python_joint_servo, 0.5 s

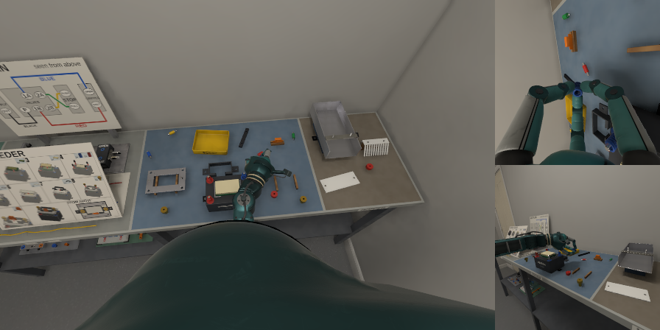R joints 9 -5 94 -91 -25 -68, 547 -134 968, 76 -23 -61, -39 59 -71, 11, tips 0 -14 152, 12 7 153, -12 7 152. Torso joints 809. Base. Camera 100 -12 1688, 51 -8 -86, -16 -99 0
arm.servo_j([0.150, -0.090, 1.641, -1.591, -0.435, -1.180])
arm.gripper.move(0.011)
arm.move_thumb(0.000, -0.014, 0.152)
arm.move_index(0.012, 0.007, 0.153)
arm.move_middle(-0.012, 0.007, 0.152)
torso.move(0.809)
base.move(0.000, 0.000, 0.000)

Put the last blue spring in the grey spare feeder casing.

arm.servo_j([0.057, -0.175, 2.075, -0.670, -0.807, -2.241])
arm.gripper.move(0.000)
arm.move_thumb(0.000, -0.009, 0.149)
arm.move_index(0.006, 0.002, 0.149)
arm.move_middle(-0.007, 0.003, 0.149)
